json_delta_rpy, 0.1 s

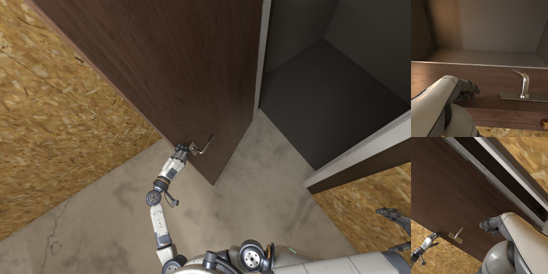R 240 -237 1155, -19 98 -5, 98 18 -4, 96, tips 15 -12 123, 21 106 124, 4 106 125, -13 107 122, -28 104 102. L 364 562 1127, 76 34 -55, -59 72 -36, 90, tips 15 6 124, 21 -99 126, 4 -99 125, -12 -101 122, -27 -100 105. Camera 170 227 2007, 32 24 -92, 23 -96 -17

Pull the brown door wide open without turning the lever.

{"left": {"position": {"x": 4.6, "y": 13.5, "z": -1.9}, "rotation": {"roll": -2.3, "pitch": -0.5, "yaw": 3.5}, "ring": {"ring_x": -0.7, "ring_y": 1.1, "ring_z": -0.2}}}
